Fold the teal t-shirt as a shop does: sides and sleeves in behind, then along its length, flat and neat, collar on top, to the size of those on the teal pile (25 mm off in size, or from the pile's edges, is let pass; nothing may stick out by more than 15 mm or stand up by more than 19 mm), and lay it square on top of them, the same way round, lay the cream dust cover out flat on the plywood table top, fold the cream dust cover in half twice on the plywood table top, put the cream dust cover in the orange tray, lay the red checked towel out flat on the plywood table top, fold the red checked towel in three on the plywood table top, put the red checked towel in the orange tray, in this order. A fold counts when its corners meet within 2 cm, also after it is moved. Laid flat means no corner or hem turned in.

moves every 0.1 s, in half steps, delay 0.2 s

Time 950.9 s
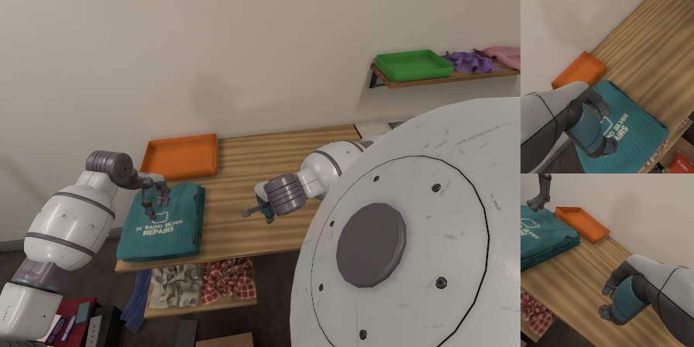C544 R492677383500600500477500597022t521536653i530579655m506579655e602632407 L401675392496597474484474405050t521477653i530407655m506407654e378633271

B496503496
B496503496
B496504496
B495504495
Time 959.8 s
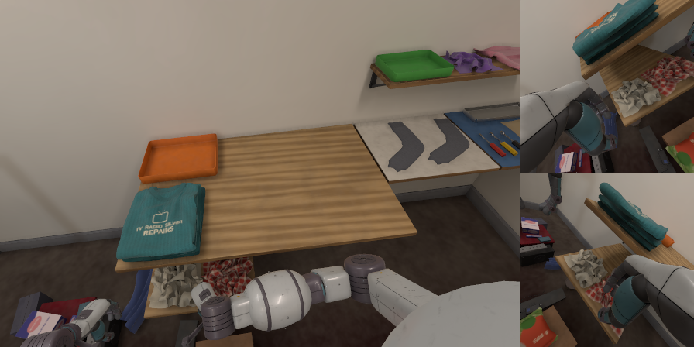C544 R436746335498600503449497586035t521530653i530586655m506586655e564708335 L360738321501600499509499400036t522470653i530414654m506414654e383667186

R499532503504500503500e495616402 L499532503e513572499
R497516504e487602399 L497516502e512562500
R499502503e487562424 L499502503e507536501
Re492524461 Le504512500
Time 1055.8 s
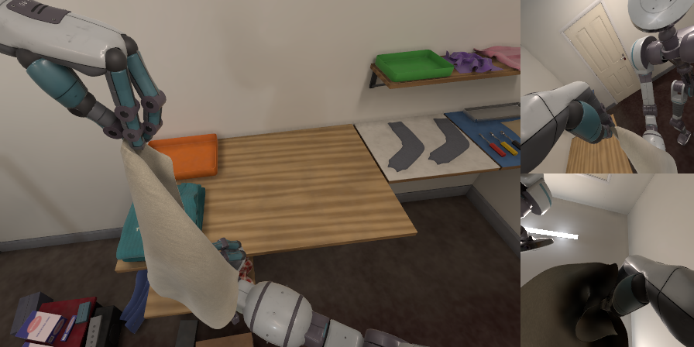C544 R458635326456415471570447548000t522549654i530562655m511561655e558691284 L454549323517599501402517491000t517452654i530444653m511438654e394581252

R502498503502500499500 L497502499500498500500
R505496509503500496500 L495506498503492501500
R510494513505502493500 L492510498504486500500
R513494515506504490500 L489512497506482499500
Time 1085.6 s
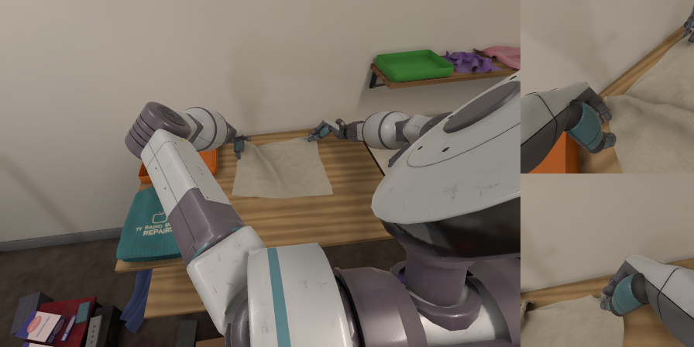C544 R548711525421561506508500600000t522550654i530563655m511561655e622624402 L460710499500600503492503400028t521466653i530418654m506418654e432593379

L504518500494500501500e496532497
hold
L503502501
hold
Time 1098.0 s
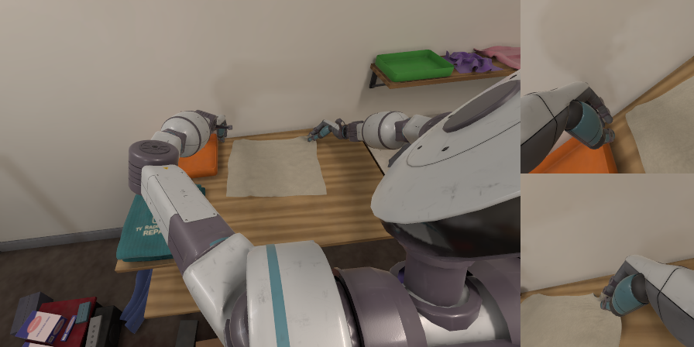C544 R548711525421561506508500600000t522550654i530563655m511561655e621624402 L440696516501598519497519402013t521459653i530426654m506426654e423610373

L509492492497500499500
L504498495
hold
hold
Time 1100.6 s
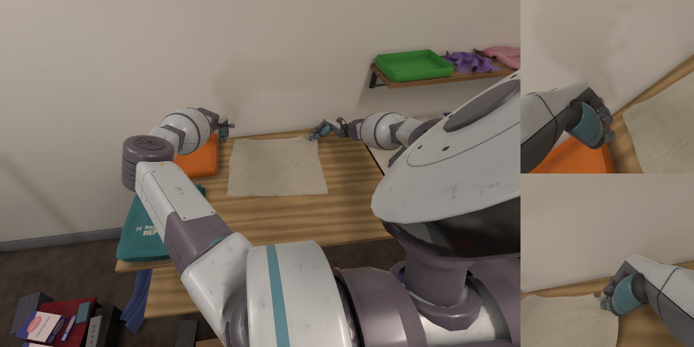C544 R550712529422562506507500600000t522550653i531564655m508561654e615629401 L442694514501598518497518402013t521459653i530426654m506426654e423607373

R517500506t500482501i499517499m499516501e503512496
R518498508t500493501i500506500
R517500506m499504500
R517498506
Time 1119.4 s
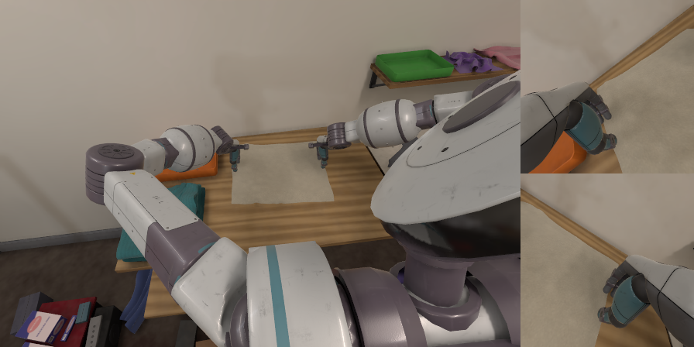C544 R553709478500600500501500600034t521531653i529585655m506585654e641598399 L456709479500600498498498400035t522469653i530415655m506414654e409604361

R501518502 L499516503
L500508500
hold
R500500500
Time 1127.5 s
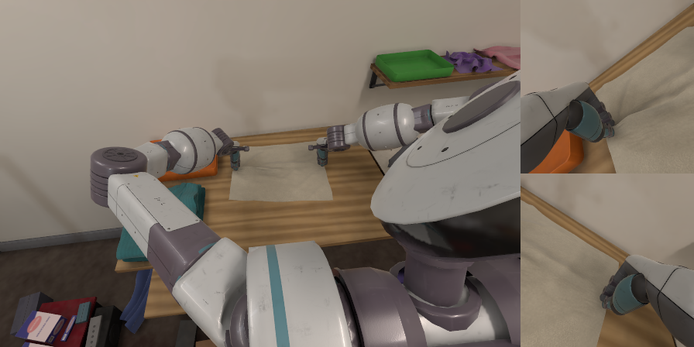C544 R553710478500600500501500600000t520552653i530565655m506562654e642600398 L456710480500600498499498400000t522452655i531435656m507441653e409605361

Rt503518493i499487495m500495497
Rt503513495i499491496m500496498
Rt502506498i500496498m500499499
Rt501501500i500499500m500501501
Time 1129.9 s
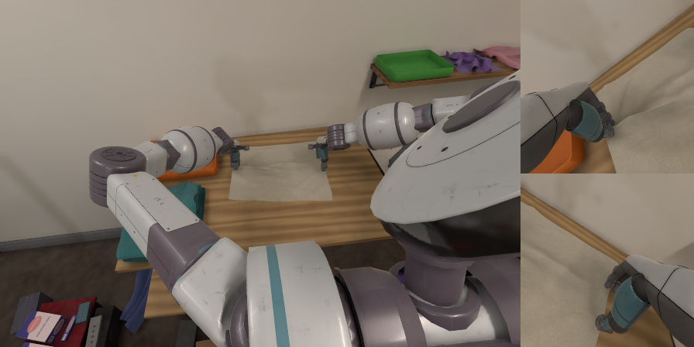C544 R553709478500600500501500600062t521516653i530599655m506599654e642600398 L456709480500600498499498400000t522452655i531435656m507441653e409605361

R498504501e494494501
R500504500e494492501
Re498498501
R501506497
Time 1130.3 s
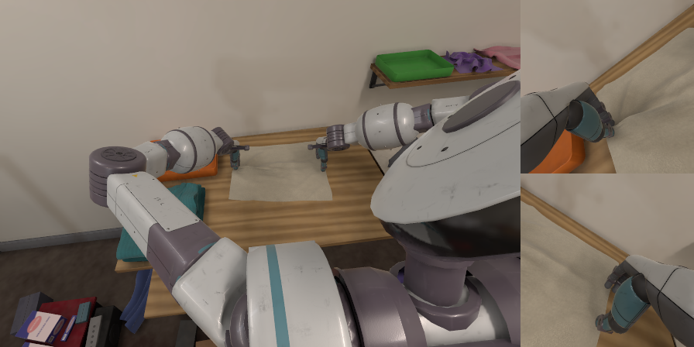C544 R553710479500600500501500600062t521516653i530599655m506599654e641600399 L456709480500600498499498400000t522452655i531435656m507441653e409605361

R500506500
hold
R500504500
hold
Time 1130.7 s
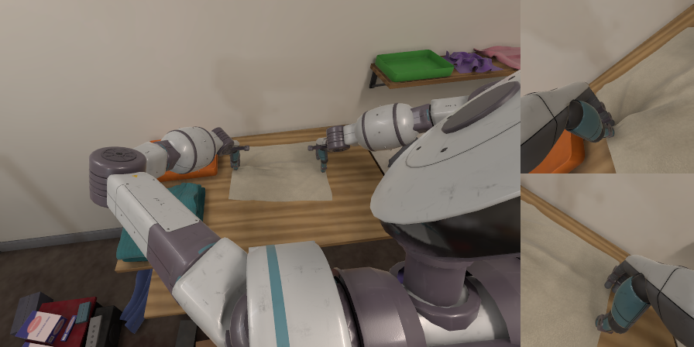C544 R553711479500600500501500600062t521516653i530599655m506599654e641600399 L456709480500600498499498400000t522452655i531435656m507441653e409605361

R500504500
R500504500
R500506500
hold
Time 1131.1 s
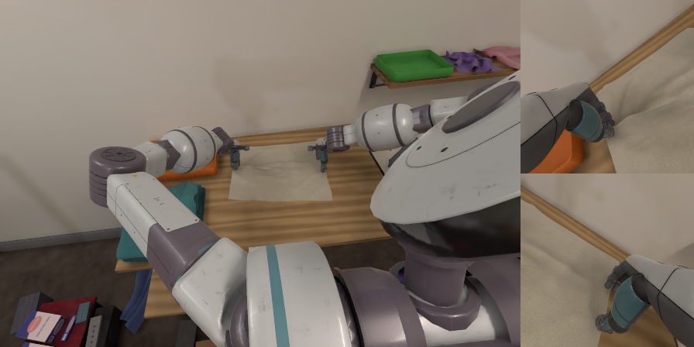C544 R553712479500600500501500600062t521516653i530599655m506599654e641601399 L456709480500600498499498400000t522452655i531435656m507441653e409605361

R500502500
R500504500
hold
R500504500
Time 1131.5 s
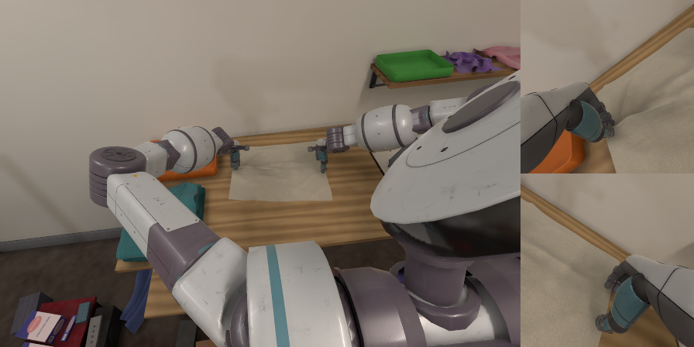C544 R553713479500600500501500600062t521516653i530599655m506599654e641602399 L456709480500600498499498400000t522452655i531435656m507441653e409605361

hold
hold
hold
hold
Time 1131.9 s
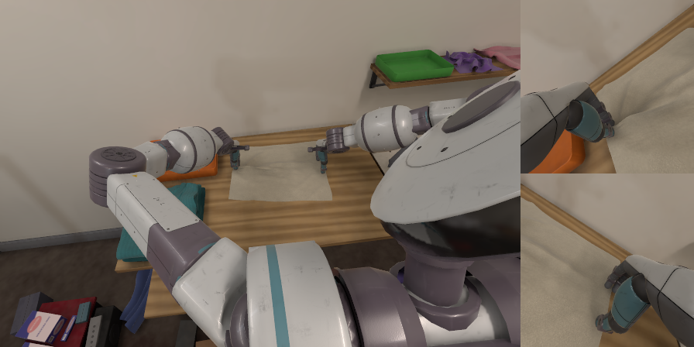C544 R553713479500600500501500600062t521516653i530599655m506599654e641602399 L456709480500600498499498400000t522452655i531435656m507441653e409605361

R500504500
R500508500
R500510500
R500508500
R500508500
R500508500
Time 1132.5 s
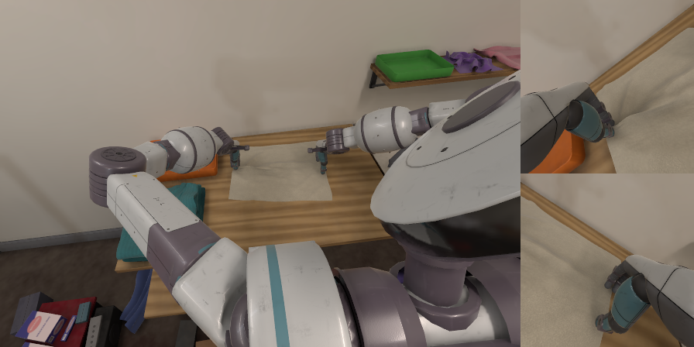C544 R553715479500600500501500600062t521516653i530599655m506599654e640603399 L456709480500600498499498400000t522452655i531435656m507441653e409605361

R500510500t501501500
Ri500501500
hold
hold
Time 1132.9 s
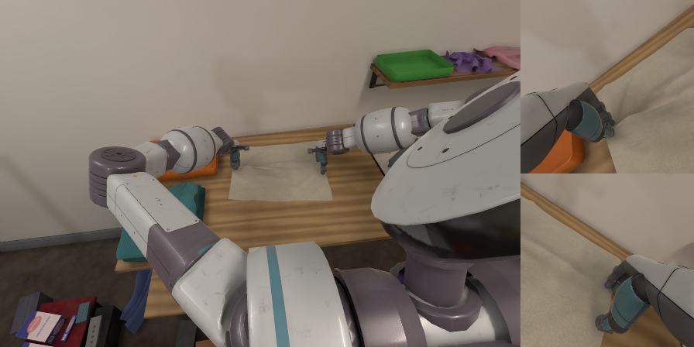C544 R553715479500600500501500600062t521516653i530599654m506599654e640603399 L456709480500600498499498400000t522452655i531435656m507441653e409605361

hold
hold
Rt502502500
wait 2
Rt501504500i500497500m500497500
Rt500505500i500495500m500495500
hold
Rt500505500i500495500m500495500
Ri500495500m500495500
Rt501504500m500495500
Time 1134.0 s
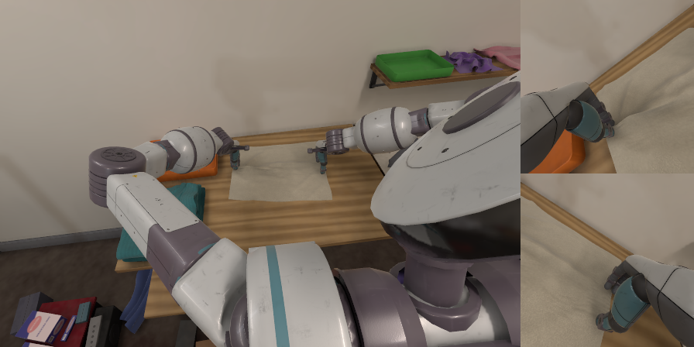C544 R553715479500600500501500600055t521519653i530595654m506594654e640603399 L456709480500600498499498400000t522452655i531435656m507441653e409605361

Rt501505500i500495500m500495500
Ri500495500m500495500
Rt500505500m500495500
Rt500505500i500495500m500495500
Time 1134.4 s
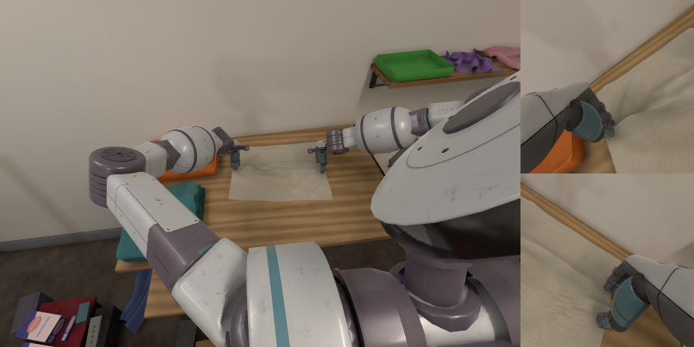C544 R553715479500600500501500600046t521522653i530590654m506588654e640603399 L456709480500600498499498400000t522452655i531435656m507441653e409605361

Rt500505500i500495500m500495500
Rt500505500i500495500m500495500
R502508499t501506500i500495500m500495500
R502510499i500495500m500495500
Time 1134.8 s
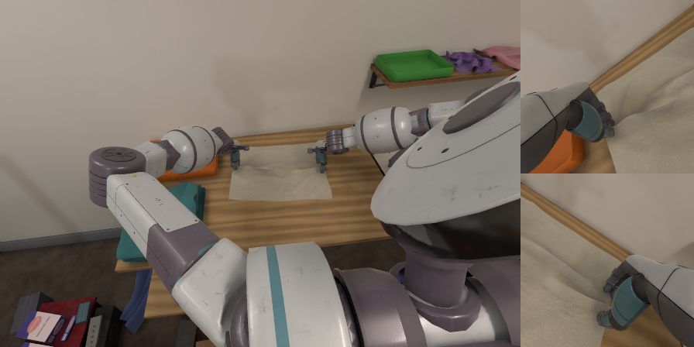C544 R553715479500600500501500600038t521525653i530585655m506581654e640603399 L456709480500600498499498400000t522452655i531435656m507441653e409605361

Rt500506500i500495500m500495500
Rt500506500i500495500m500495500
R500510500t500507500i500495500m500495500
Rt500507500i500495500m500495500
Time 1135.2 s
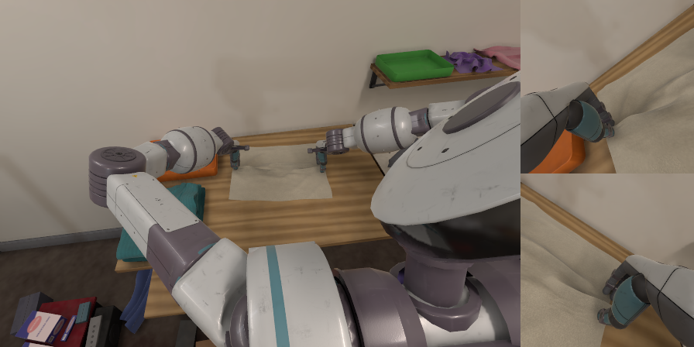C544 R553715479500600500501500600028t521529654i530579655m506575654e640603399 L456709480500600498499498400000t522452655i531435656m507441653e409605361

Rt501507500i500495500m500495500
Rt501508499i500494500m500495500
Rt501508499i500494500m500495500
R503510501500500500500t500508500i500494500m500495500
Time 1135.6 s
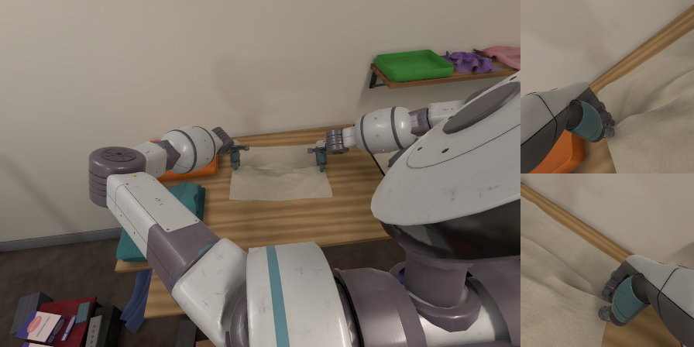C544 R553715478500600500501500600016t521535654i529574655m506569654e640603399 L456709480500600498499498400000t522452655i531435656m507441653e409605361

Rt500505500i500494500m500495500
Rt500505500i500493500m500495500
R501510497t500508499i500499499m500496500
hold
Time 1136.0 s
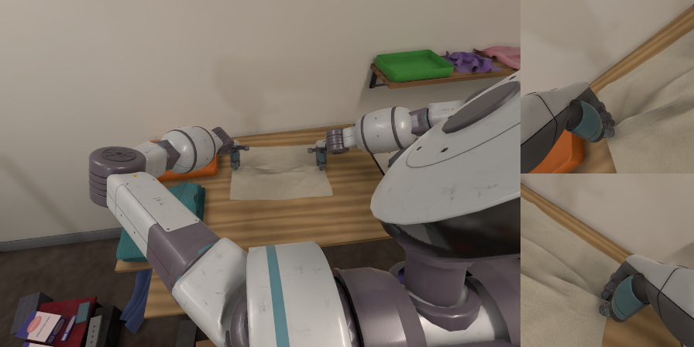C544 R553715479500600500501500600004t521541654i530569656m506563655e640603399 L456709480500600498499498400000t522452655i531435656m507441653e409605361

Rt500505500
Rt502515495i500486496m501495497
Rt504527489i499477492m501491495
Rt505538482i498471488m501487492
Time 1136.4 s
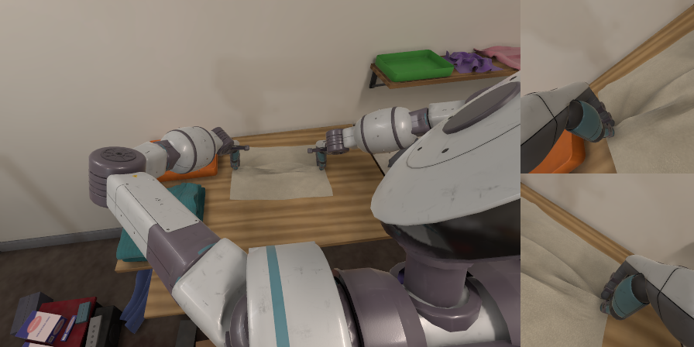C544 R553715478500600500501500600000t521545654i530567654m506561655e640603399 L456709480500600498499498400000t522452655i531435656m507441653e409605361

hold
R503510501
Ri498474487
Rt505539482
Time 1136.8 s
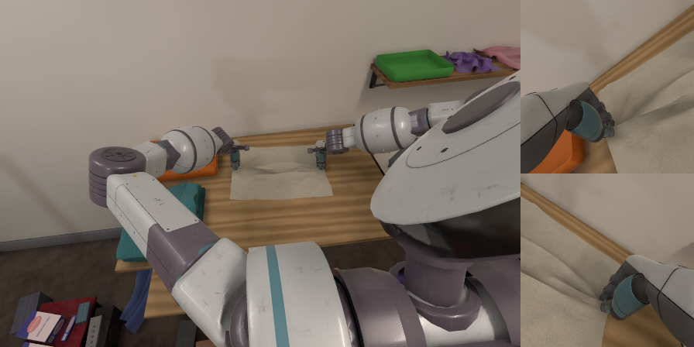C544 R553715479500600500501500600000t521545653i530562655m505558653e640604399 L456709480500600498499498400000t522452655i531435656m507441653e409605361

Rm502490495
hold
R503512498
hold
R503510498
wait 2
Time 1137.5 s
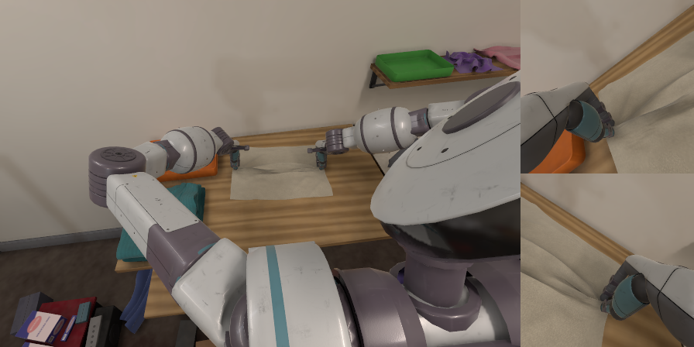C544 R553715479500600500501500600000t520545653i530562655m504556653e640604399 L456709480500600498499498400000t522452655i531435656m507441653e409605361

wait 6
R503512501
hold
Rt506540482
R503510498
L501502502
hold
hold
hold
hold
R503504501 L500498500
R503498501 L500496500
R503488501 L501492502
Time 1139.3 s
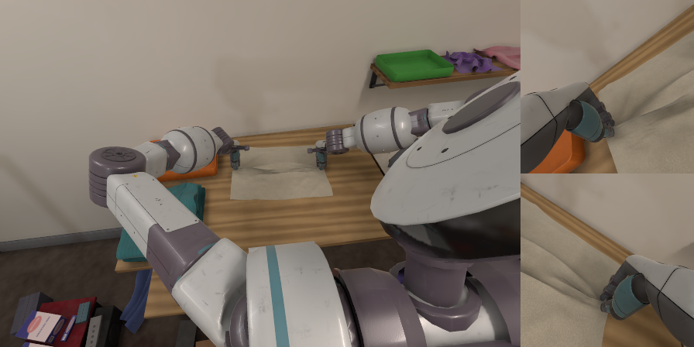C544 R553715479500600500501500600000t520545653i530563655m504556653e640604399 L456709480500600498499498400000t522452655i531435656m507441653e409605361

R502476499 L501488502
R500464500i498472487m502494496 L500480500e500484500
R500458500 L499476498
R500456500499498498500 L499474498
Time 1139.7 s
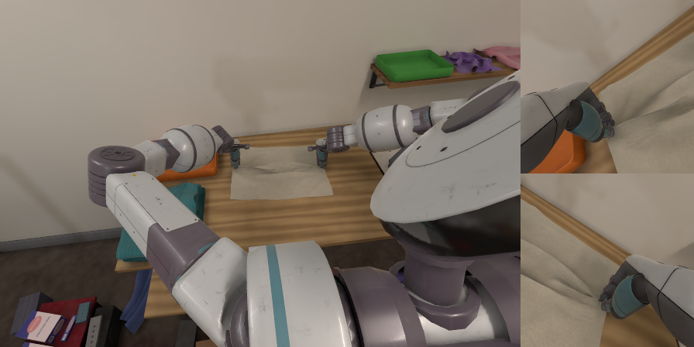C544 R553710479500600500501500600000t520548653i530564655m505555652e642601398 L456707480500600498499498400000t522452655i531435656m507441653e409604361

R502460499499498498500e503468498 L499476498
R501458502 L500468500500498500500
R500456504500498500500 L501462502
R500458504 L500460500500498500500
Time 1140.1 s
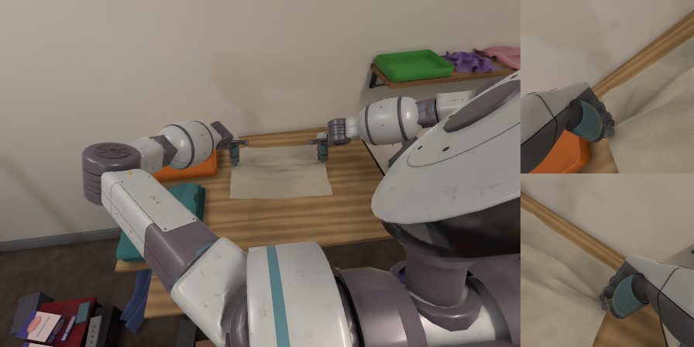C544 R553701479500600500500500600000t520549653i531563655m505556652e643595398 L456701480500600498499498400000t522452655i531435656m507441653e408601359

R501458506500498500500 L499460498500498500500
R499458507500498500500e504474495 L500456500e493476492
R500460509500496500500e503472496 L500454500500496500500e496472493
R500456509 L500454500e496474493
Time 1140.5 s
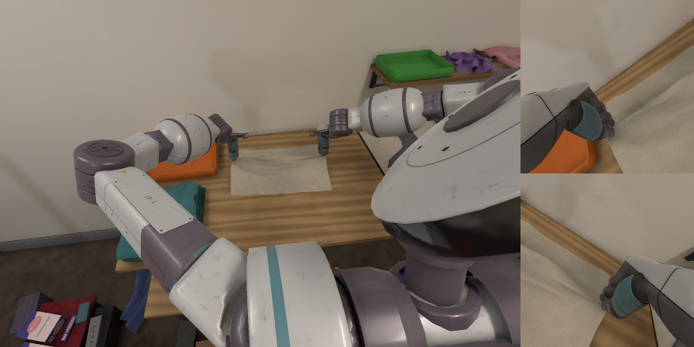C544 R553693480500600500499500600000t520549653i531563655m505556652e645591397 L456693480500600499501499400000t522452655i531435656m507441653e406597358

R502458508 L499454498502496499500e492482491
R500460509500498500500 L501458497e492484491
R500460512500496500500 L500458500500498500500e496480493
R500458512500496500500 L500458500500496500500
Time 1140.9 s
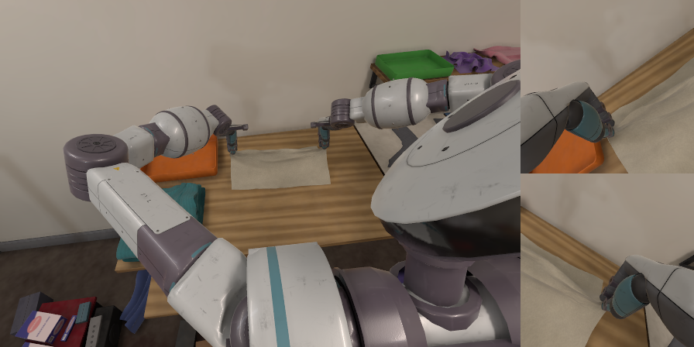C544 R553684481500600500497500600000t520549653i531563655m505556652e645586396 L456683479500600500503500400000t522452655i531435656m507441653e405593356

R501458513500496500500 L500460500
R501462513500496500500 L502460499500496500500
R499462514500496500500 L500460500498496501500
R497460515500496500500 L500460500498496501500
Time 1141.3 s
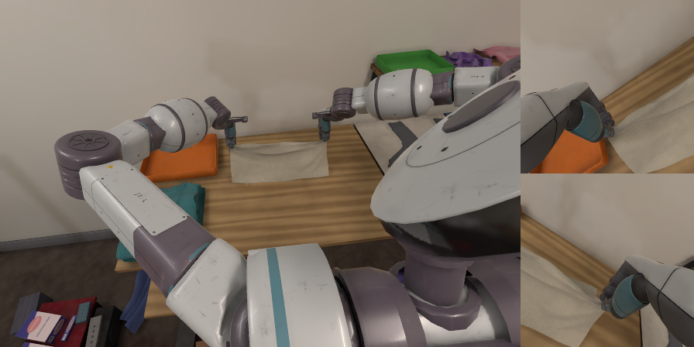C544 R554676484500600500494500600000t520549653i531563655m505556652e646582395 L456675479500600500506500400000t522452655i531435656m507441653e404589355

R497460515500496500500e495478498 L499462498500496500500e500478496
R500464516500496500500 L499464498500496500500
R499468514 L499468498500496500500
R499478510500498500500 L500476500
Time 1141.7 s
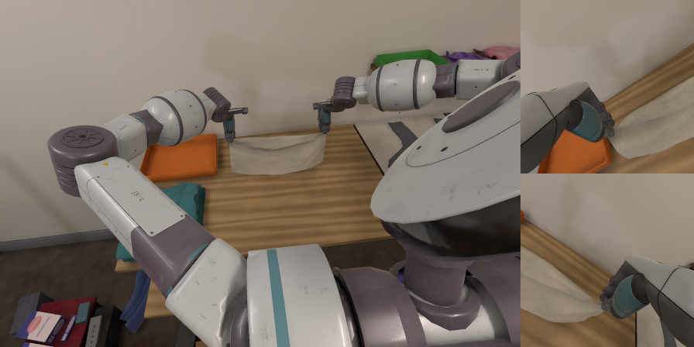C544 R553668487500600500491500600000t520549653i531563655m505556652e646578395 L456667479500600500509500400000t522452655i531435656m507441653e404585354

R499484507 L500486500500498500500
R500492504500498500500 L500494500
hold
hold
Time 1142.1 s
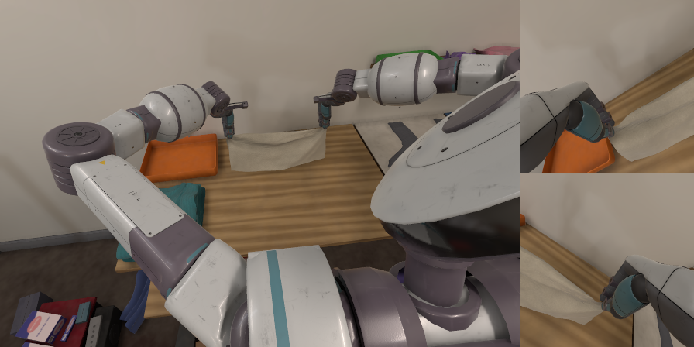C544 R553665489500600500490500599000t520549653i531563655m505556652e645578394 L456663479500600500510500401000t522452655i531435656m507442653e404584353

hold
hold
hold
hold
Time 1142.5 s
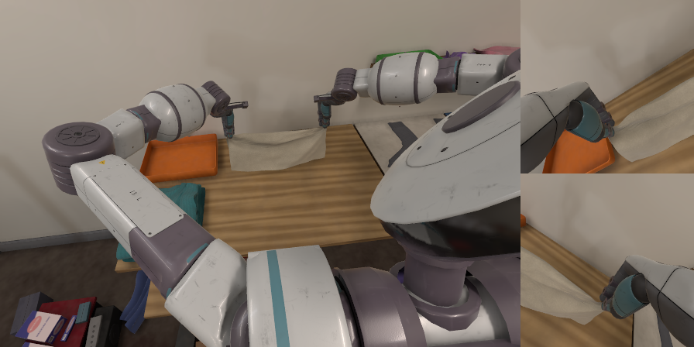C544 R553664489500600500489500599000t520549653i531563655m505556652e646578394 L456663479500600500510500401000t522452655i531435656m507442653e404584353

hold
hold
hold
hold
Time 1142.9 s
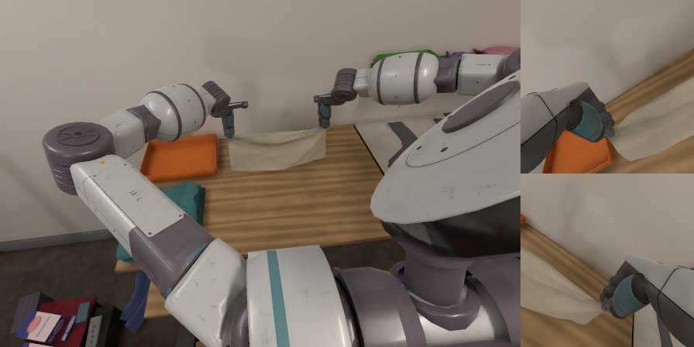C544 R553664489500600500489500599000t520549653i531563655m505556652e646578394 L456663479500600500510500401000t522452655i531435656m507442653e404584353

hold
hold
hold
hold
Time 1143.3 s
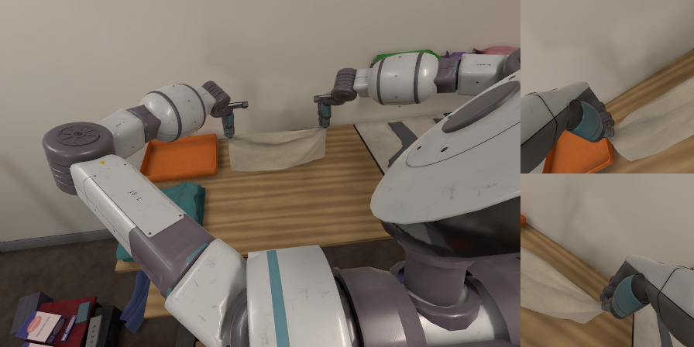C544 R553664489500600500489500599000t520549653i531563655m505556652e646578394 L456663479500600500510500401000t522452655i531435656m507442653e404584353

hold
hold
hold
hold
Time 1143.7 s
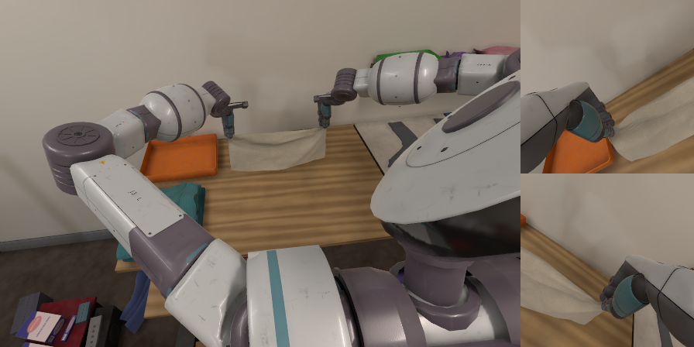C544 R553664489500600500489500599000t520549653i531563655m505556652e646578394 L456663479500600500510500401000t522452655i531435656m507442653e404584353

hold
R500504500502500499500 L499504498501500502500
R501510497 L501512497503500501500
R499518494504500500500 L502520495504500500500
R501522493505500502500 L501526493507500501500
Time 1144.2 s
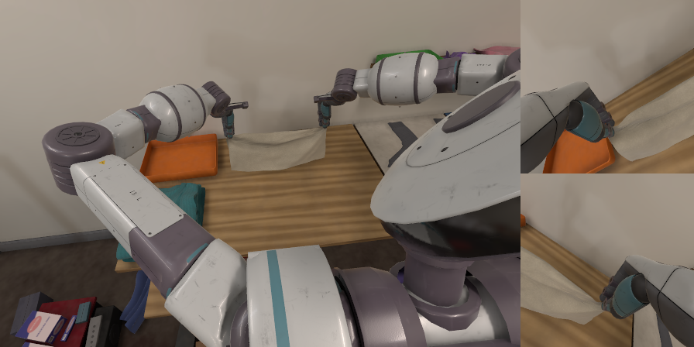C544 R553665489501600500489500599000t520549653i531563655m505556652e645578395 L456664479500600500510500401000t522452655i531435656m507442653e404584353

R500526488508500502500e510506497 L500530488508500502500
R501528486510502501500 L501532486510500501500
R500528484510502501500 L502530483509500500500
R500532479507500501500 L502536478509500500500
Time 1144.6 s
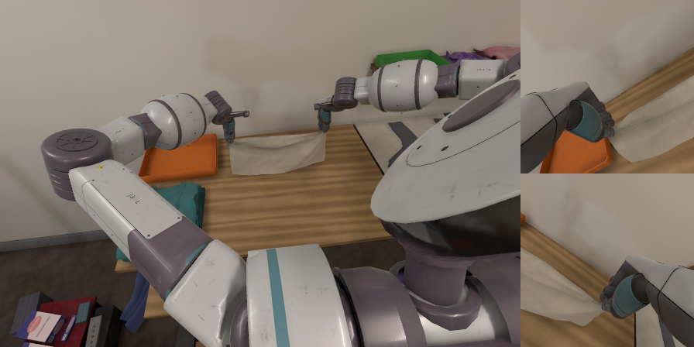C544 R553670487500600506490494599000t520549653i531563655m505556652e647579394 L456669477499600506510506401000t522452655i531435656m507442653e402587351

R502528478510500501500 L502530478510500501500
R502528476510500501500 L502528476510500501500
R503528473510500501500 L503526473509500500500e485514481
R502526471510500501500e518516495 L504526470509500500500
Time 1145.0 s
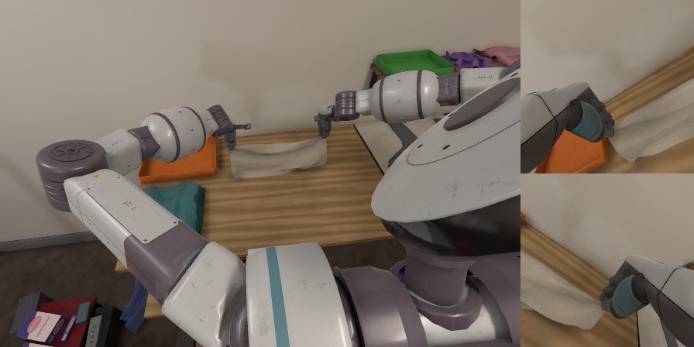C544 R553676483499599513490487599000t520548653i531562655m505556652e651584393 L456676473498599513510513401000t522452655i531435656m507442653e398592347

R503526469509500500500e518516495 L504526470510500501500
R502528467507500501500e518520495 L503528469510500501500
R501526469508500502500e513518495 L501524469509500500500
R503528469510500501500e513518495 L503526469507500501500
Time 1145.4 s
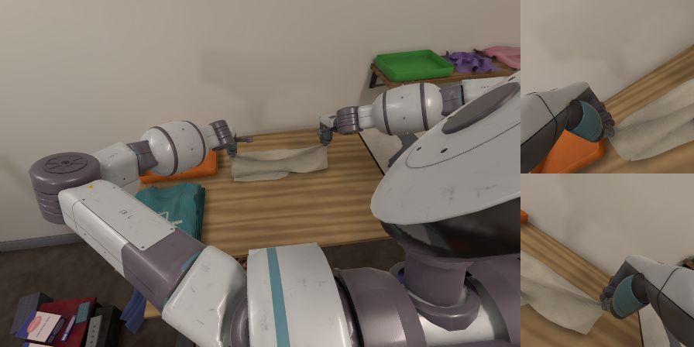C544 R554681477499598519490481598000t519552652i530560654m505556652e654588392 L457681467498598519510519402000t522452655i531435656m507442653e395596343

R504528470510500501500e513522495 L504526470508500502500
R503530469509500500500e516532496 L504532470510502501500
R502524471509500500500t503504499i499499499m501505501e513530495 L503526473510500501500
R502528471509500500500e511528496 L501528469509500500500
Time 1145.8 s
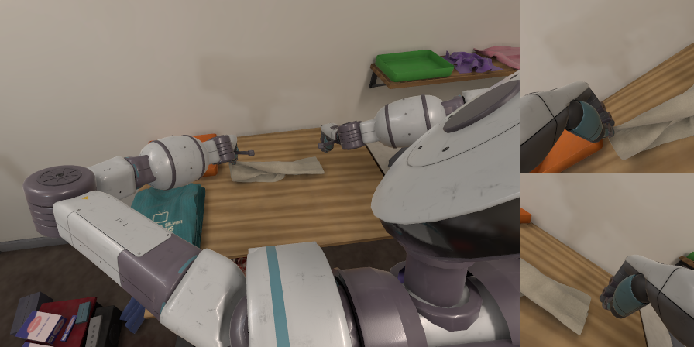C544 R555687471498597526491474596000t519552652i530560654m505557653e657592391 L458686462497597526510526404000t522452655i531435656m507442653e392600338

R500526472508498502500t503507498i499497498m501503500e513526495 L503524473509500500500
R504530470508500502500t505525489i499482491m501495496e511530496 L503530469509500500500
R502526471510500501500t504520491i499485493m500496497e513528495 L502526471510500501500
R502524471510500501500t503513494i501490495m499499499e507526496 L504526470510500501500
